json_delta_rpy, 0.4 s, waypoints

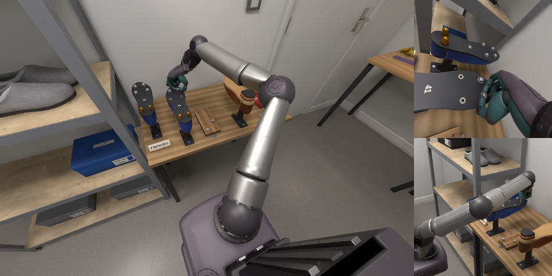R 660 -9 166, 0 0 -100, 61 80 0, 5, tips 18 32 105, 19 61 107, 7 43 71, -10 40 63, -21 39 57. Base. Camera 12 122 626, 56 -25 -79, -40 -91 0

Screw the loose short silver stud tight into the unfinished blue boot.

{"arm": {"position": {"x": -2.0, "y": -1.3, "z": 0.4}, "rotation": {"roll": 0.3, "pitch": 0.0, "yaw": -39.1}, "grip": 0.00, "thumb": {"thumb_x": 1.0, "thumb_y": 7.9, "thumb_z": -3.0}, "index": {"index_x": 1.8, "index_y": -10.0, "index_z": -4.0}, "middle": {"middle_x": -0.3, "middle_y": 0.0, "middle_z": -4.8}, "ring": {"ring_x": 0.1, "ring_y": 0.0, "ring_z": -4.6}, "little": {"little_x": 0.7, "little_y": 1.0, "little_z": -2.7}}, "base": {"forward": -0.1, "left": -0.1, "turn_left": 0.0}}
